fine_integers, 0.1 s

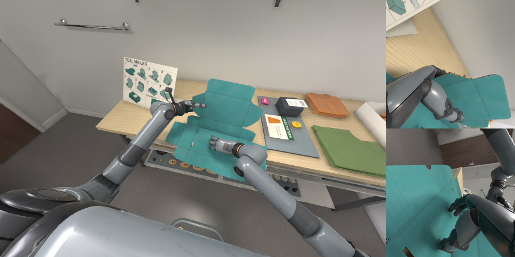R 535 -31 824, 69 9 -71, -4 100 9, 69, tips 14 3 123, 27 90 125, 6 89 125, -16 89 121. L 639 94 994, 22 -98 0, -83 -18 53, 76, tips 17 -3 124, 28 -93 125, 6 -97 124, -18 -105 120. Base. Camera 123 21 1409, 64 15 -76, 24 -97 0
53503,-3066,82428,-21,23692,1213,6944,1424,349,12301,2748,8964,12472,560,8922,12453,-1641,8948,12082,63853,9427,99443,15283,-6371,9519,7591,1714,-256,12440,2780,-9326,12548,560,-9669,12450,-1780,-10473,12008,0,0,0

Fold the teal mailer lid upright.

53330,-3421,80646,60,24030,1311,7100,2877,182,12374,2754,8925,12463,560,8897,12455,-1684,8926,12083,60951,9221,99509,14796,-8089,10142,5315,1760,-2026,12388,2678,-8257,12547,560,-9060,12450,-1783,-9991,12153,4,0,1
